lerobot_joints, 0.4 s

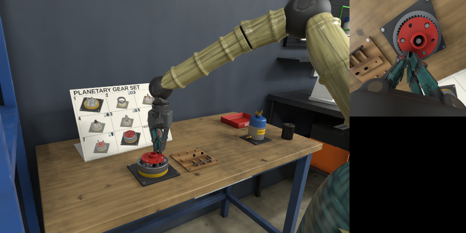R joints 141 11 29 95 -31 -57 87, 771 -72 79, 0 1 -100, 78 63 1, 8. Torso joints 470. Base. Camera 66 376 473, 77 -56 -31, -58 -81 3
{"j1.pos": 140.9, "j2.pos": 10.9, "j3.pos": 28.9, "j4.pos": 95.0, "j5.pos": -30.6, "j6.pos": -56.5, "j7.pos": 86.6, "grip.pos": 7, "t1.pos": 469.7, "forward.pos": 0.0, "left.pos": 0.0, "turn_left.pos": 0.0}

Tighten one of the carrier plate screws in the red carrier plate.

{"j1.pos": 141.5, "j2.pos": 10.0, "j3.pos": 27.7, "j4.pos": 95.1, "j5.pos": -29.2, "j6.pos": -56.6, "j7.pos": 90.5, "grip.pos": 0, "t1.pos": 469.9, "forward.pos": 0.1, "left.pos": 0.0, "turn_left.pos": 0.0}
